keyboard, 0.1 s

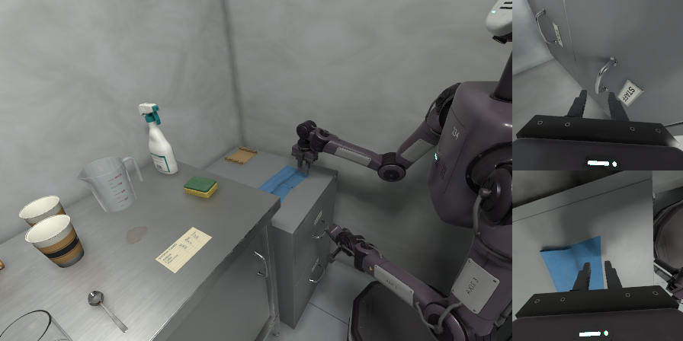R 160 643 969, -5 100 5, 72 7 -69, 26. L 246 835 750, -15 58 80, -58 -71 41, 40. Base. Camera 1401, -5 54 84, 100 9 0

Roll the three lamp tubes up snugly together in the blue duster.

R> f3
